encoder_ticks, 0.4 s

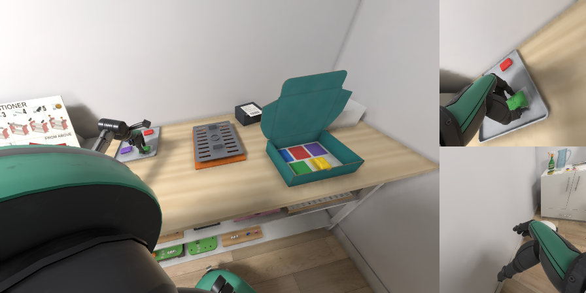R joints -10 10 1 143 131 104 -60, 354 -407 100, 65 -40 -64, -53 -85 -1, 96, tips 15 -12 123, 21 106 124, 4 106 125, -13 107 122, -28 104 102. L joints -22 41 54 99 35 -72 24, 293 694 20, -1 0 -100, -57 -82 1, 18, tips 15 -23 124, 15 -67 126, 7 -44 73, -10 -40 65, -21 -39 58. Torso joints 235. Base. Head 38 36. Camera 128 54 472, 55 49 -67, 61 -79 -8
1938,2165,2064,3679,3540,3230,1371,96,15,-12,123,21,106,124,4,106,125,-13,107,122,-28,104,102,1795,2516,2665,3174,2447,1226,2318,18,15,-23,124,15,-67,126,7,-44,73,-10,-40,65,-21,-39,58,235,0,0,2048,2476,2458

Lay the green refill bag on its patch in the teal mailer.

1937,2165,2064,3678,3540,3229,1372,96,15,-12,123,21,106,124,4,106,125,-13,107,122,-28,104,102,1782,2494,2712,3266,2514,1196,2298,1,15,-28,123,15,-61,124,7,-44,69,-10,-40,60,-21,-40,54,235,0,0,2048,2475,2458
